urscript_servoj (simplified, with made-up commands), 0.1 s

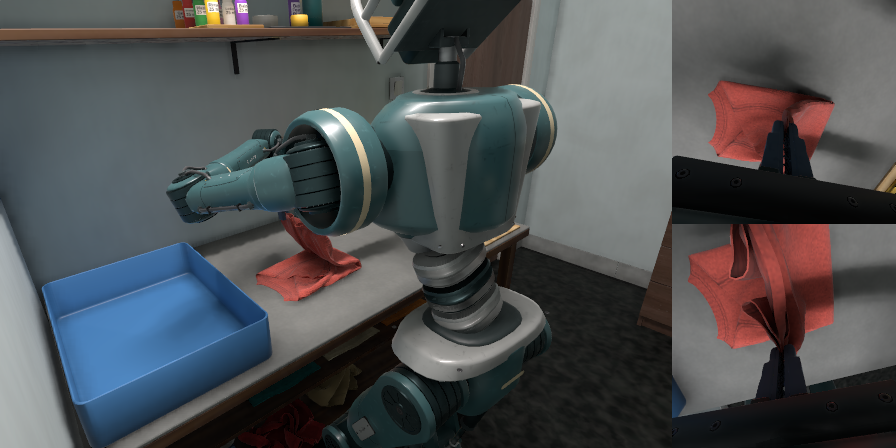R joints 80 4 -87 95 80 -101 82, 374 40 158, 1 -15 -99, 15 -98 15, 4. L joints 72 23 -72 85 -104 91 67, 513 62 158, 3 -15 -99, 16 -98 15, 4. Torso joints 410. Base. Camera -423 525 570, 76 -52 -40, -57 -82 -4
right: servoj([1.4014, 0.0666, -1.5270, 1.6625, 1.3932, -1.7653, 1.4389])
right: rq_move(246)
left: servoj([1.2625, 0.4028, -1.2510, 1.4750, -1.8196, 1.5905, 1.1706])
left: rq_move(246)
set_torso([0.410])
set_base([0.000, 0.000, 0.0000])

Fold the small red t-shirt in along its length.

right: servoj([1.4095, 0.0478, -1.5475, 1.6450, 1.3979, -1.7621, 1.4438])
right: rq_move(249)
left: servoj([1.2492, 0.4195, -1.2450, 1.4876, -1.8190, 1.5735, 1.1641])
left: rq_move(255)
set_base([0.000, 0.000, -0.0001])
